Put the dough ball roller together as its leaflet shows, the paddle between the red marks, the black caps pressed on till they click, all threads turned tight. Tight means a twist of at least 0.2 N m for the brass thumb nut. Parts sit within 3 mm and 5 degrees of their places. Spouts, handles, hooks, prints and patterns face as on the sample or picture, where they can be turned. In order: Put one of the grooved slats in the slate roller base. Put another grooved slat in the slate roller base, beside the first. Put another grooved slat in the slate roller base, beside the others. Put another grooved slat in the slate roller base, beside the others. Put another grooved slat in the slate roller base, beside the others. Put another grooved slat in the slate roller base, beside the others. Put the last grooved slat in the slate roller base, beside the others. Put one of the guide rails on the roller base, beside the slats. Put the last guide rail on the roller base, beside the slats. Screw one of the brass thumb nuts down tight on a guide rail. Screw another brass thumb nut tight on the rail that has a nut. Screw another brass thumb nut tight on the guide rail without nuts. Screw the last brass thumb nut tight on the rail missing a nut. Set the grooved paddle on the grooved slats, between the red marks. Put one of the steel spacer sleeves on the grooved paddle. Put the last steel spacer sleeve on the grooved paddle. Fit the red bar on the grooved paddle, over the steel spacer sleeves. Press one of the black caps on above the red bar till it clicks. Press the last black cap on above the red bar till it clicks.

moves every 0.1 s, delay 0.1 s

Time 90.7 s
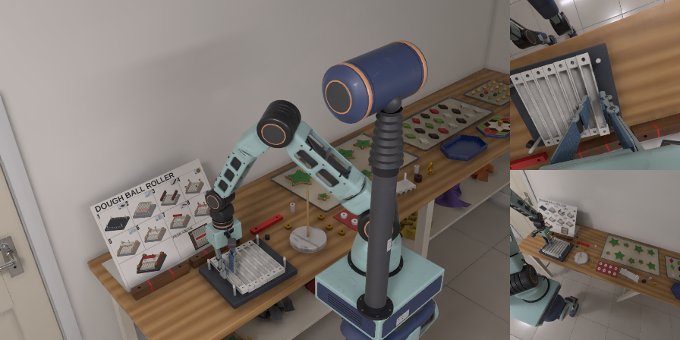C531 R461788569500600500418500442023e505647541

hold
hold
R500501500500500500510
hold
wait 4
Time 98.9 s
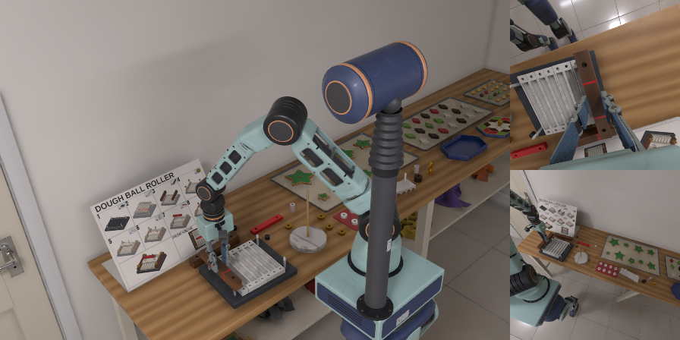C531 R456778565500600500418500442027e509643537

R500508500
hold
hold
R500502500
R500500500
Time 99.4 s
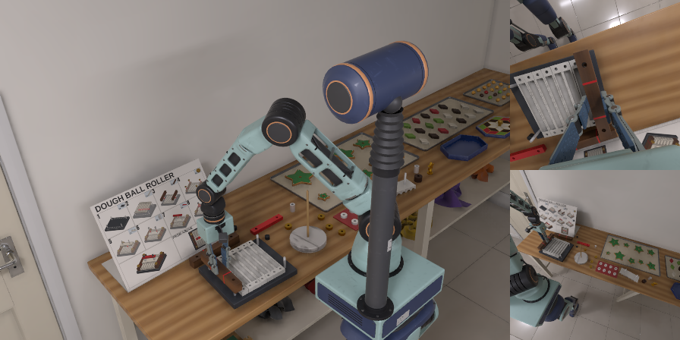C531 R456779565500600500418500442027e507644538

hold
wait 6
R500499501501500500500
R499498501
hold
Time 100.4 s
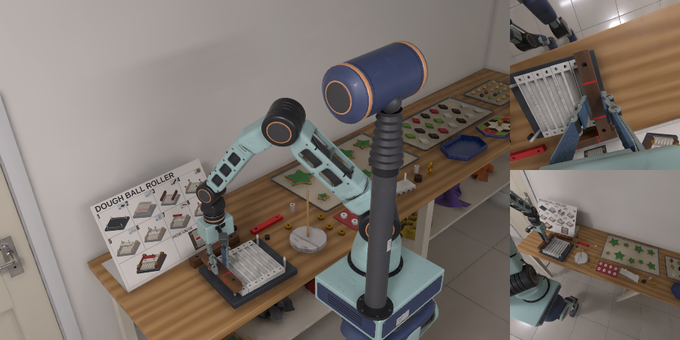C531 R456779565500600500418500442027e508644537

hold
R500499500
hold
R500500500
R500503500
R500506500
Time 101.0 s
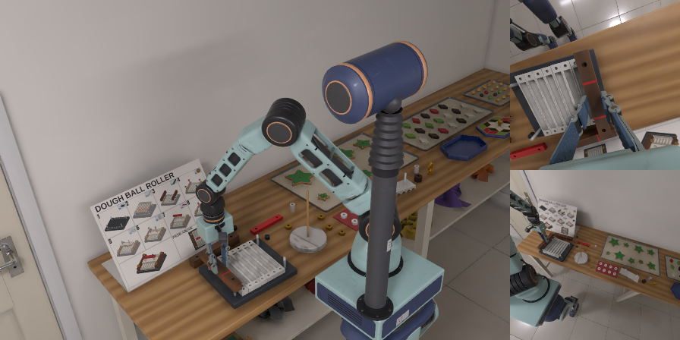C531 R455779565500600501418501442027e508644537

hold
hold
R500503500
R500501500
hold
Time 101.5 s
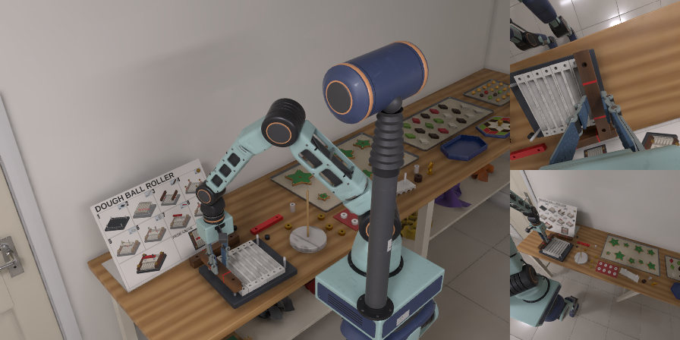C531 R455779565500600501418501442027e507644537

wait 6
R501500500
R501499499
hold
hold
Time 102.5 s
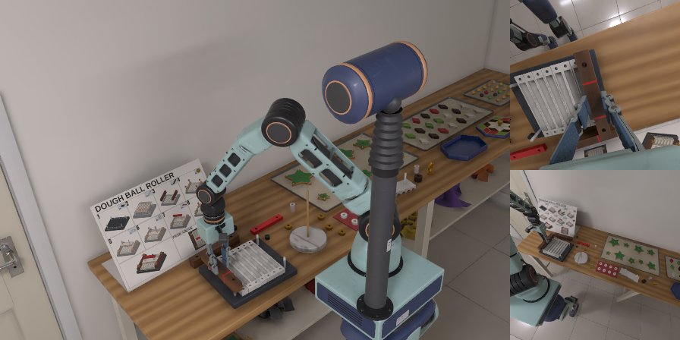C531 R456779565500600501418501442027e508644537

hold
R500502500
R500504500
R500504500
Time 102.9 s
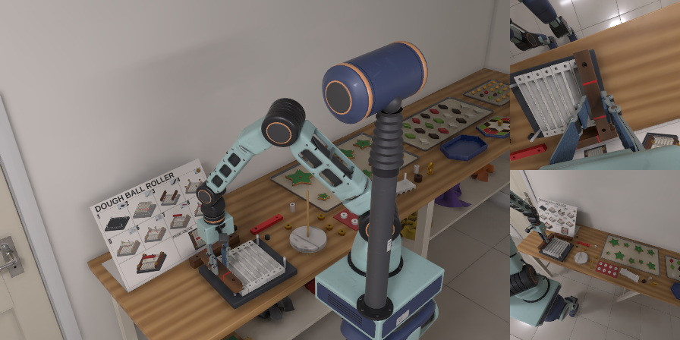C531 R456780565500600501418501442027e507644537

R500501500
hold
hold
R500509500
R499517500
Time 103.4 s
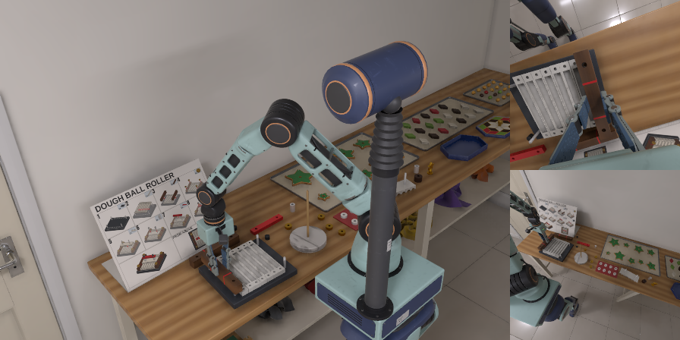C531 R456781565500600501418501442027e507644537

R499518500
R500513500
hold
R500502500
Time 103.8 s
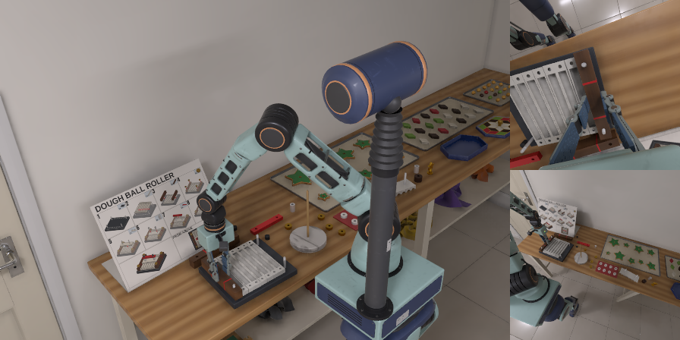C531 R456787565500600501418501442027e503648539

hold
hold
R500502500500500500510
hold
hold
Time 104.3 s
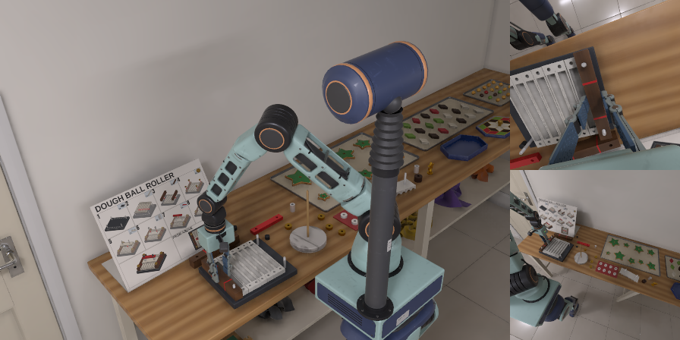C531 R456788565500600501418501442035e503648539

hold
hold
hold
R500490500
R500481502500503500500
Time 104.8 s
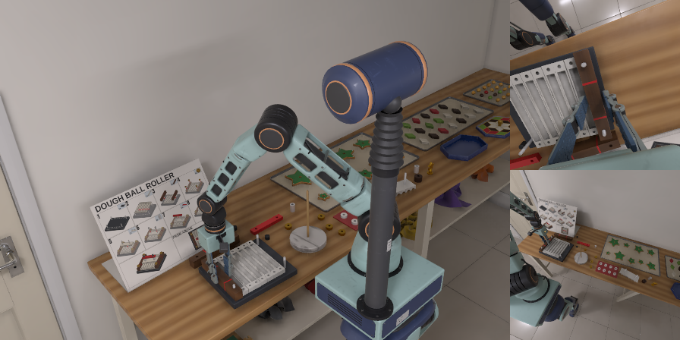C531 R456788565500600501418501442037e503648539

R498477512500512500500
R496479524500523500500
R494486534500533500500
R493491539500538500500
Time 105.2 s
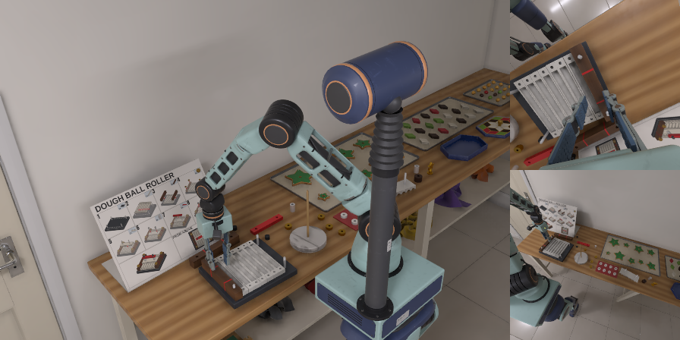C531 R454778572500600501407500464037e506645538

R494496535499534500500
R495499529499529500503
R496500526500526500500
R495501528501527500503e488513504
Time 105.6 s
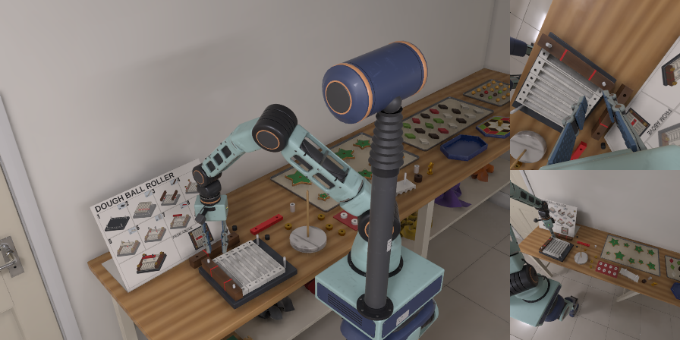C531 R452777586501600500401501512040e502650542

R494503533500533501500e485518507
R493507538500538501500e484523512
R494512537500535500500
R495516528500528500500
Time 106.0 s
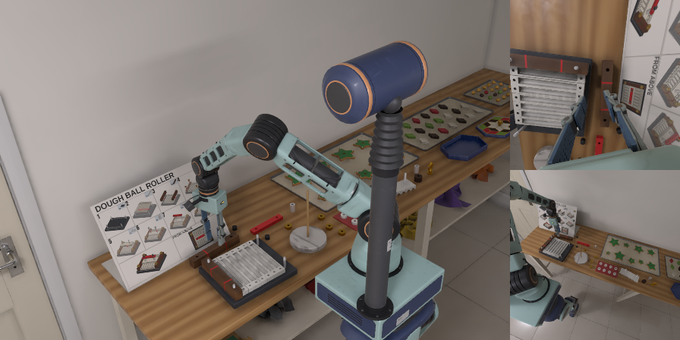C531 R449779601501600500419501559041e496658545

R497516517501517501500
R498513508501508501500
R499507502
R500503500
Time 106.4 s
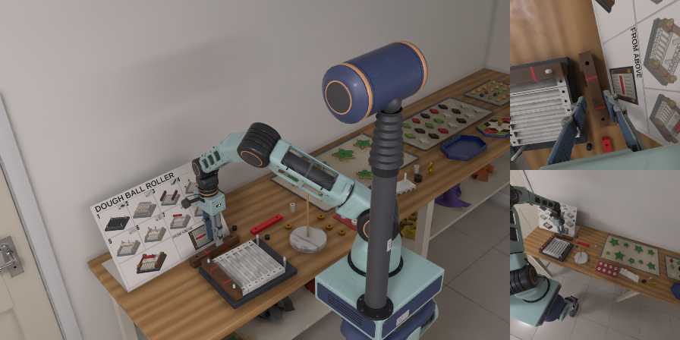C531 R448785608500600500435501576041e492666550

hold
R500500500
hold
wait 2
R499506500
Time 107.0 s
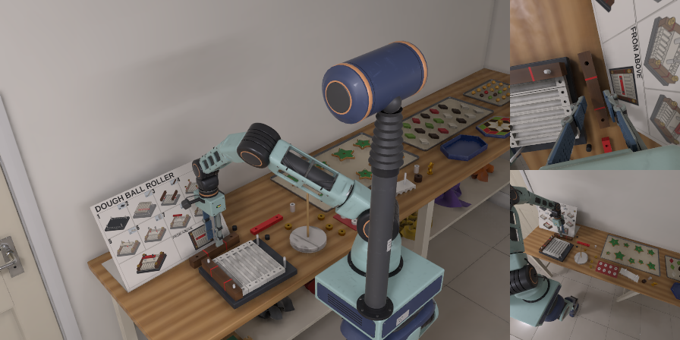C531 R448785608500600500434500575041e492666550

R498513500
R498516500
R499514500
R500512500
